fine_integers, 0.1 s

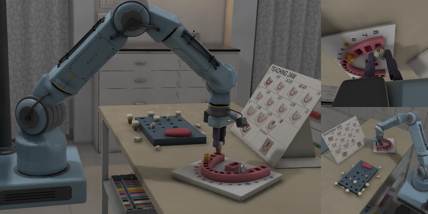R 569 -136 79, 0 0 -100, 81 58 0, 22. Base. Camera 41 -1372 494, 26 94 -23, 96 -26 3
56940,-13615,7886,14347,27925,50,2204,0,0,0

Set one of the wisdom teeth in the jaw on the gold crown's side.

56801,-13587,7386,14273,27954,52,1790,1,4,1
